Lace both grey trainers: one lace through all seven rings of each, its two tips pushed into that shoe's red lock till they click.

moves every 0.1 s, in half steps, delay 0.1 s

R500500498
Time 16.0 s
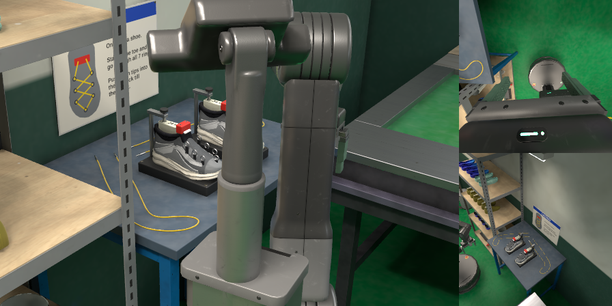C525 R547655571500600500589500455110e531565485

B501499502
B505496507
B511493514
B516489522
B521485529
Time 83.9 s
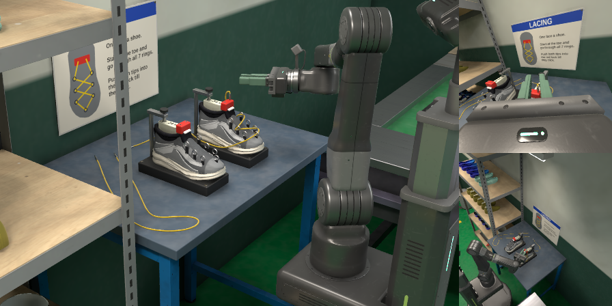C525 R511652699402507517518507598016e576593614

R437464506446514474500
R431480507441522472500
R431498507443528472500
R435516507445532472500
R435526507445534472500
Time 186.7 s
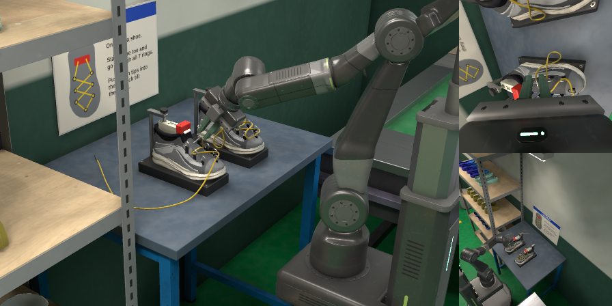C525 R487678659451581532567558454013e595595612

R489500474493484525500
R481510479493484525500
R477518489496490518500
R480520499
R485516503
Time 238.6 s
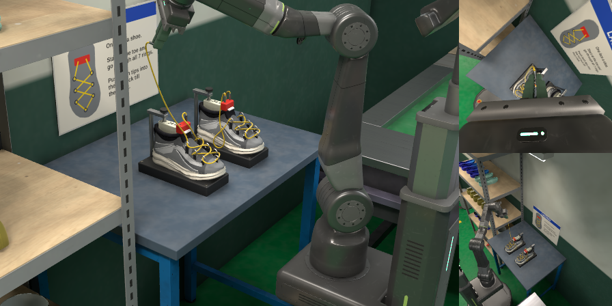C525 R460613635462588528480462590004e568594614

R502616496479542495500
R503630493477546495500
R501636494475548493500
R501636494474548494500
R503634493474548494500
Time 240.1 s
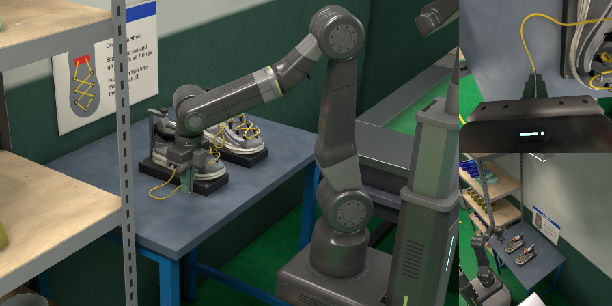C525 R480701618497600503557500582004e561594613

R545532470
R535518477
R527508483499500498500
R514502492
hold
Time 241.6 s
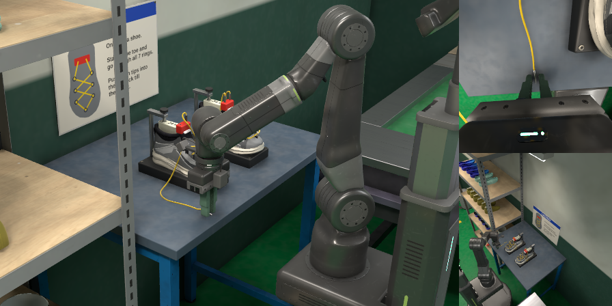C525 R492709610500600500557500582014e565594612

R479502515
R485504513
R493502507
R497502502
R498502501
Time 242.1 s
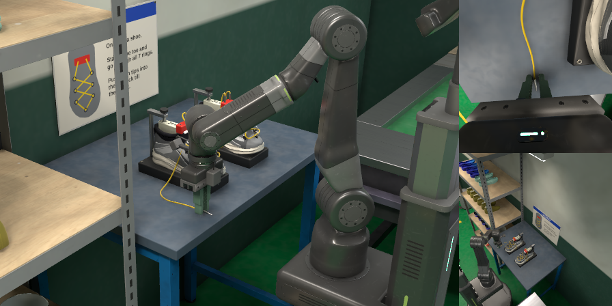C525 R488709613500600500557500582014e561594612

hold
hold
R498502501500500500486
hold
hold
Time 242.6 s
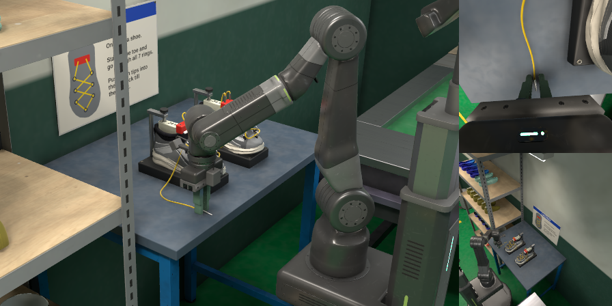C525 R488709613500600500557500582014e561594612

hold
hold
hold
R498496501501502502500
R495480506505510504500
R488458511509520509500
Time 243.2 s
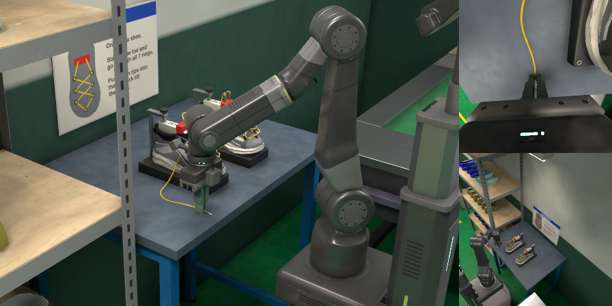C525 R488709613500600500558500582004e561594612

R481432518516532516500
R477414526524540520500
R475404537532538528500
R474404550545532536500
R476408563557524543500
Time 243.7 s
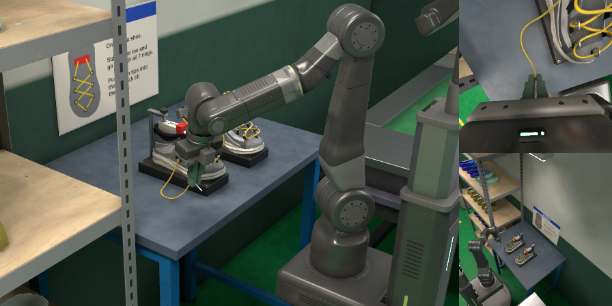C525 R482690619487597520579498561004e572593614

R478412572567514546500
R482416574574506546500
R485422572576502544500
R488424570574500543500
R489432564569498539500
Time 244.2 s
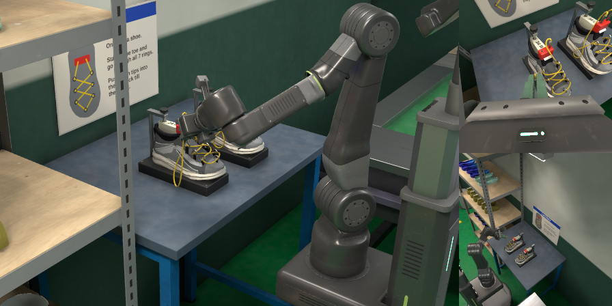C525 R477667637459556572587500550004e579593616

R489450554558498533500
R489474547545500525500
R489500540528500515500
R486518532515500507500
R490522524
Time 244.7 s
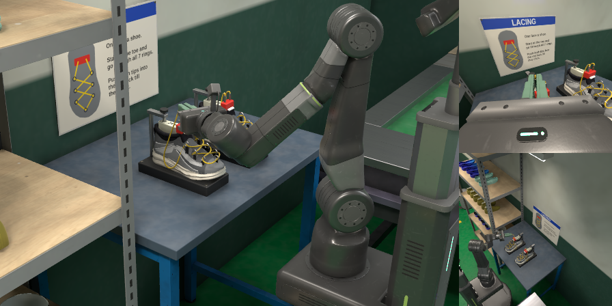C525 R474656651450505586587500550004e569593614

R493520517
hold
hold
hold
R501504502
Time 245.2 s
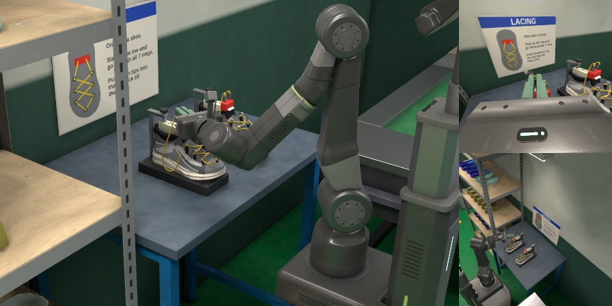C525 R472660655450503587587500550004e564594614

R501510502
R500512500
R500510500
hold
hold
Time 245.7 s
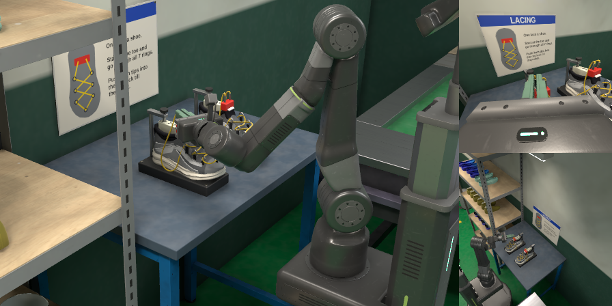C525 R472662655450503587587500550004e562594614

hold
R500506500
R500510500
R500514500
R500514500
R500516500
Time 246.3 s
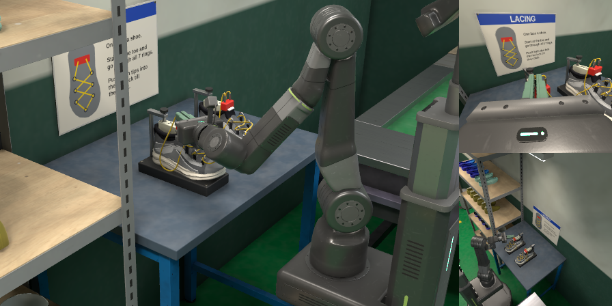C525 R472663655450502587587500550004e560594614

R500516500
R500512500
hold
hold
hold
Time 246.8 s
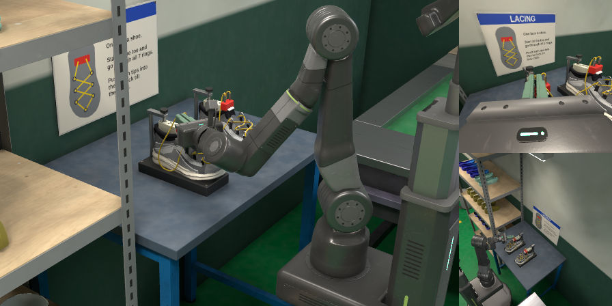C525 R472665655450501587587500550004e558595614

R500510500496498498509
hold
R500506500
R500498500498500497509
R500490500
R500486500
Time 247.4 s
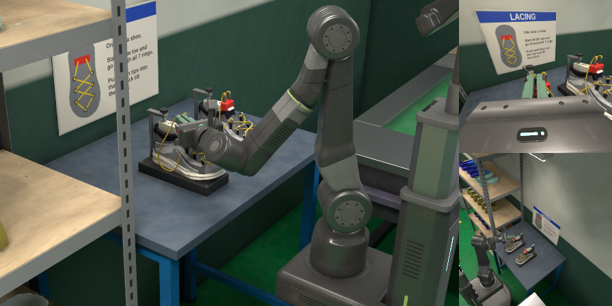C525 R472665655450503586586500550005e559595614

hold
R500494500
hold
hold
R500498500501500502521
hold
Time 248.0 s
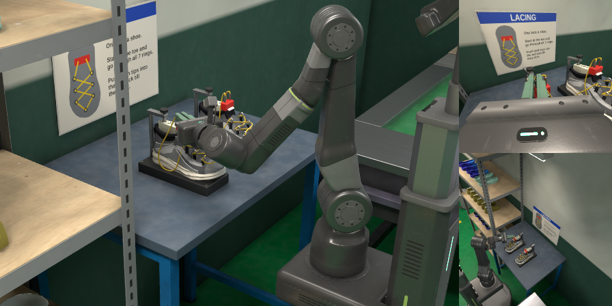C525 R472663655450503586586500550005e561594614

hold
hold
hold
hold
R503500498
R510498486
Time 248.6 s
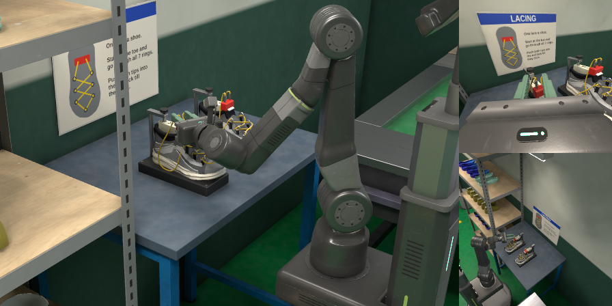C525 R472663655450502586586500550026e560594614

R518496473
R520484469
R518470473
R516458481496500498500
R515456490494500495500
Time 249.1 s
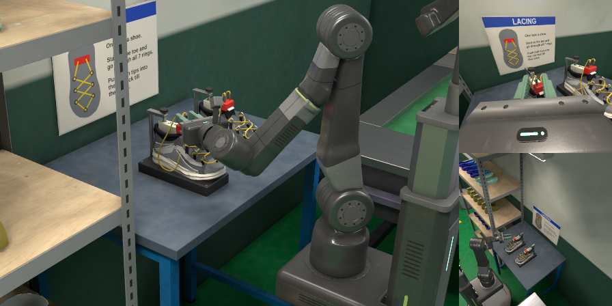C525 R475660648449502586586500551026e566594613

R517470500489500488500
R517488510484498484500
R519498516479498481500
R521502519474498474500
R530506525463494462500
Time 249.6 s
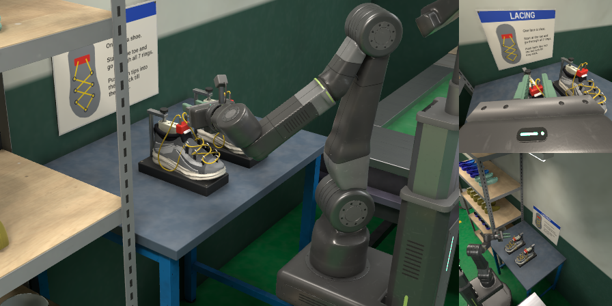C525 R480654649450519584586496552026e583593617

R539506531451490451500
R548506532444486449500
R551506530440484447500
R555504532439480445500
R556502531439478448500
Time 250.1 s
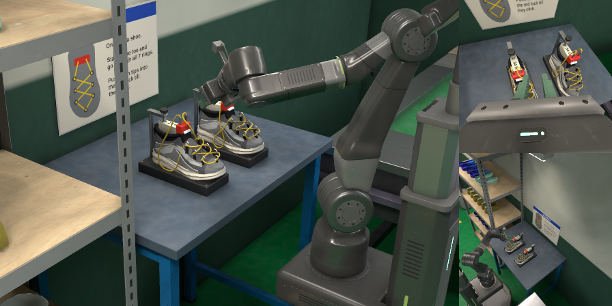C525 R491655657462571559576487564026e602596617

R555500529440480454500
R550498526447482459500
R537496521460486472500
R525498514474490481500
R515500507487496489500
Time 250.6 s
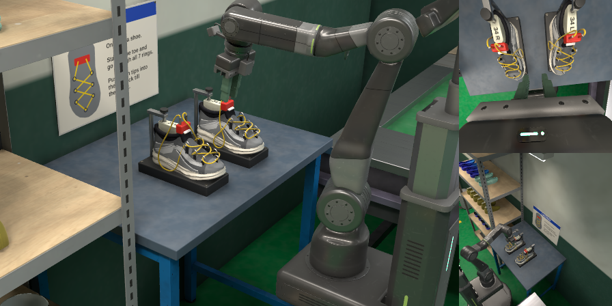C525 R504654664488599511559499581026e589594610

R507502503
hold
hold
hold
hold
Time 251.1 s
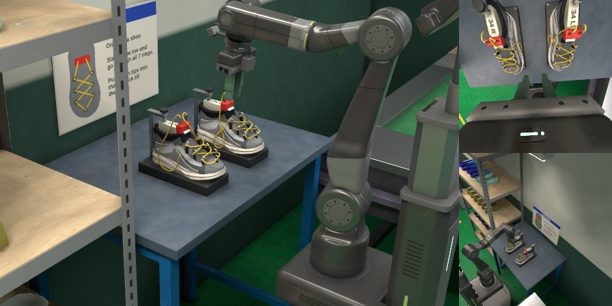C525 R505654665492600505557501582026e586594610

hold
hold
hold
hold
hold
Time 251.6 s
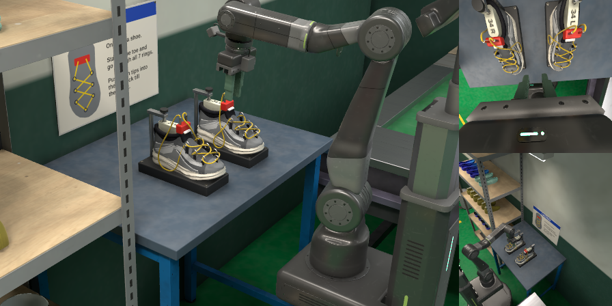C525 R506654665492600505557500582026e586594610

done
